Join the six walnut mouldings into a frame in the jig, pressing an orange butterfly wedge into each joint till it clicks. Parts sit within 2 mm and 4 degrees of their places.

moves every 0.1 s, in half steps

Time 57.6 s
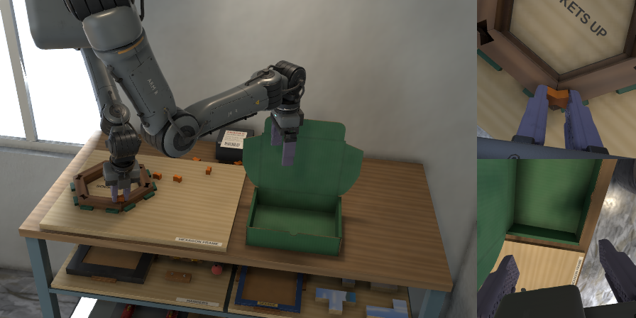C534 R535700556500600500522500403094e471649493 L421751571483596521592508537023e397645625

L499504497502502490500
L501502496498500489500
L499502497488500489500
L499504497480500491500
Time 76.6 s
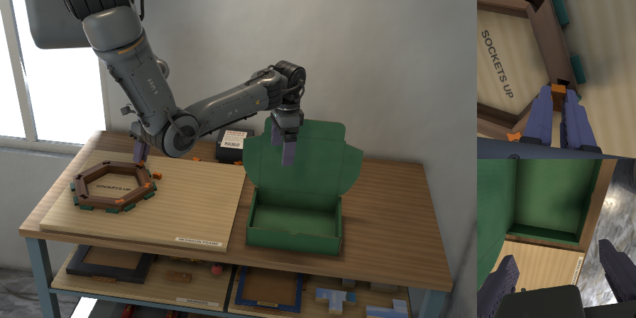C534 R535700556500600500522500403094e471649493 L428748618477596485559526576015e397626651

hold
hold
L498506503
L497514505
L498514503
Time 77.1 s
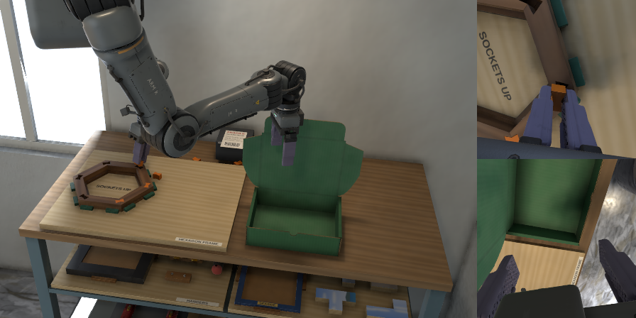C534 R535700556500600500522500403094e471649493 L427749619477596485559526576015e398626650

L500508500
L503504499
L504502498
L501502498496500495500
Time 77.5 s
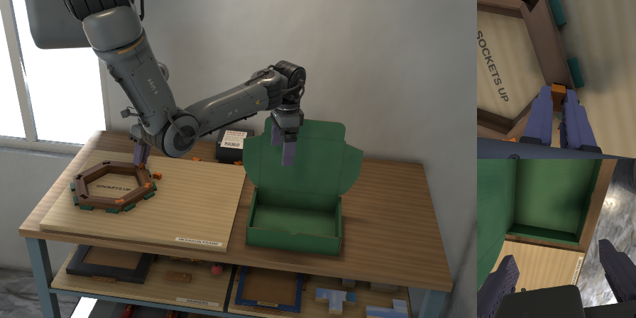C534 R535700556500600500522500403094e471649493 L428751619477596485559526577015e398627649

L500504500494498491500
L501502506495498489500
L503502507498500489500
L502504504506500487500
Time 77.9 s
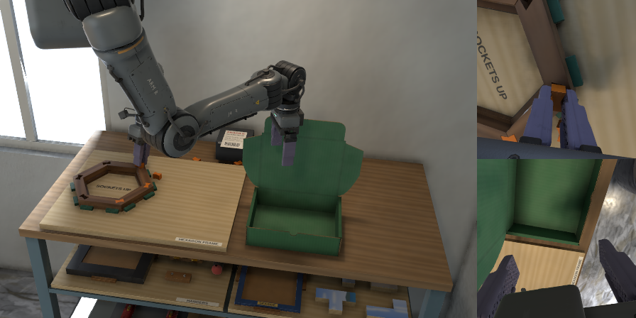C534 R535700556500600500522500403094e471649493 L428752619485597481560524576015e395625651

L499506502515500486500
L499504502514500490500
hold
hold
